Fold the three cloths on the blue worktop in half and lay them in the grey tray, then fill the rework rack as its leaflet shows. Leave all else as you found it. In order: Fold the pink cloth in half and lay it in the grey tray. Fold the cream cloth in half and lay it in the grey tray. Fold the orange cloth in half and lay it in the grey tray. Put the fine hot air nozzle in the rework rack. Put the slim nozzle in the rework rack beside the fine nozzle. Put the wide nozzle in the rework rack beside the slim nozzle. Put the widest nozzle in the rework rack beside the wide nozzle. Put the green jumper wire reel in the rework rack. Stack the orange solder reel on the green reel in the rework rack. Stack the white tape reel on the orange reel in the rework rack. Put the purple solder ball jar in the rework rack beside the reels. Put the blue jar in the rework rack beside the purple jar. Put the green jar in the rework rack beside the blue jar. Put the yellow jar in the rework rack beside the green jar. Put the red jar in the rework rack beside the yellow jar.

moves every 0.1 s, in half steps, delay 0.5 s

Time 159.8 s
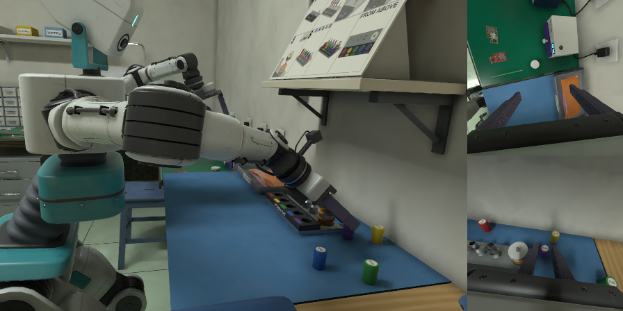C512 R569573412574564518523500403033e481512337 L481542539536593509590463521128e398494577

hold
R500500500500500500494
hold
hold
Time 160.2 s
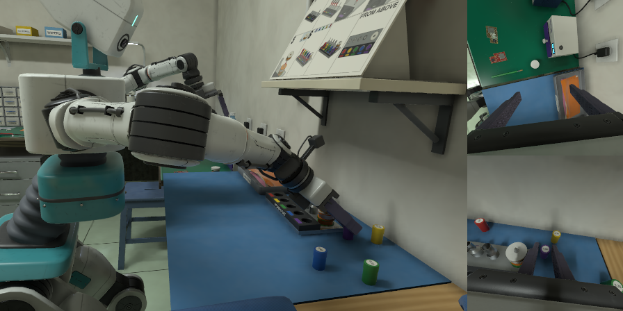C512 R571574412575564518523500403033e482512338 L481542539536593509590463521128e398494577

R500500500500500500494
hold
R500500500500500500494
hold
R500500500500500500494
hold
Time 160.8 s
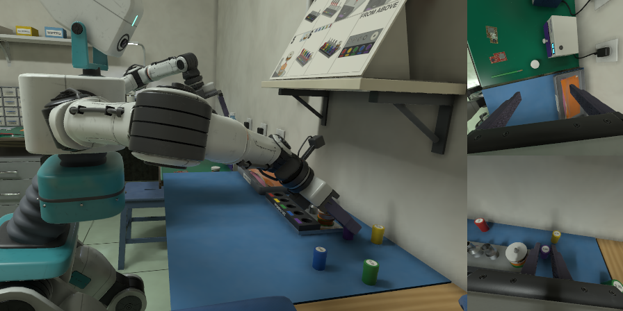C512 R571574412575564518523500403024e482512338 L481542539536593509590463521128e398494577

hold
R496488500
R492478499
R488474497
R480476496
R464474496
R447472492
R441476492
